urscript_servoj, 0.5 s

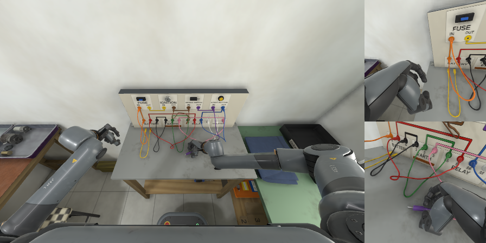R joints 46 52 -95 101 11 -28 106, 481 -50 -2, -19 38 -91, 98 15 -14, 4, tips 18 31 107, 25 59 107, 6 44 74, -13 40 66. L joints -18 49 -4 131 26 -68 73, 471 328 167, 12 -37 -92, -82 -56 12, 11, tips 17 -27 108, 26 -66 109, 6 -44 75, -13 -40 66. Torso joints 746. Base. Head 0 49. Camera 128 0 698, 66 0 -75, 0 -100 0
servoj([0.8069, 0.9109, -1.6565, 1.7617, 0.1955, -0.4818, 1.8546]) # right
rq_move(245) # right
set_thumb([0.018, 0.031, 0.107]) # right
set_index([0.025, 0.059, 0.107]) # right
set_middle([0.006, 0.044, 0.074]) # right
set_ring([-0.013, 0.040, 0.066]) # right
servoj([-0.3066, 0.8526, -0.0694, 2.2894, 0.4593, -1.1870, 1.2668]) # left
rq_move(226) # left
set_thumb([0.017, -0.027, 0.108]) # left
set_index([0.026, -0.066, 0.109]) # left
set_middle([0.006, -0.044, 0.075]) # left
set_ring([-0.013, -0.040, 0.066]) # left
set_torso([0.746])
set_base([0.000, 0.000, 0.0000])
set_head([0.0023, 0.8504])

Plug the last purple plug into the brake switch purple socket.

servoj([0.8062, 0.9082, -1.6577, 1.7580, 0.1969, -0.4807, 1.8541]) # right
rq_move(252) # right
set_thumb([0.017, 0.035, 0.107]) # right
set_index([0.025, 0.058, 0.109]) # right
set_ring([-0.013, 0.040, 0.067]) # right
servoj([-0.3042, 0.8527, -0.0703, 2.2873, 0.4603, -1.1876, 1.2666]) # left
rq_move(225) # left
set_index([0.025, -0.066, 0.109]) # left
set_ring([-0.014, -0.041, 0.066]) # left
set_base([0.000, 0.000, -0.0004])
set_head([0.0043, 0.8508])
